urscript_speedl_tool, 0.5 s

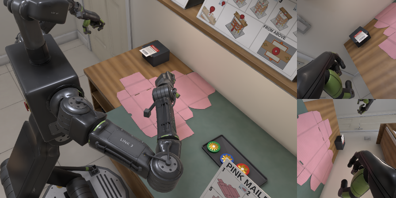R 95 873 907, 59 68 45, -53 -10 84, 22, tips 17 21 106, 17 73 107, 6 44 74, -10 40 66, -21 39 60. L -285 881 1334, 0 100 0, -86 0 -51, 21, tips 16 -22 107, 17 -72 107, 6 -44 74, -10 -40 66, -21 -39 59. Base. Camera 1893, -1 72 70, 100 1 0

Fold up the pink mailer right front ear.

speedl(in_tool([0.189, -0.052, -0.017, 0.27, 1.05, 0.31]), a=5) # right
rq_move(196) # right
set_thumb([0.000, 0.000, 0.000]) # right
set_index([0.000, 0.000, 0.000]) # right
set_middle([0.000, 0.000, 0.000]) # right
set_ring([0.000, 0.000, 0.000]) # right
set_little([0.000, 0.000, 0.000]) # right
speedl(in_tool([0.001, 0.000, 0.000, 0.00, 0.00, 0.00]), a=5) # left
rq_move(199) # left
set_thumb([0.000, 0.000, 0.000]) # left
set_index([0.000, 0.000, 0.000]) # left
set_middle([0.000, 0.000, 0.000]) # left
set_ring([0.000, 0.000, 0.000]) # left
set_little([0.000, 0.000, 0.000]) # left
set_base([0.000, 0.000, 0.000])
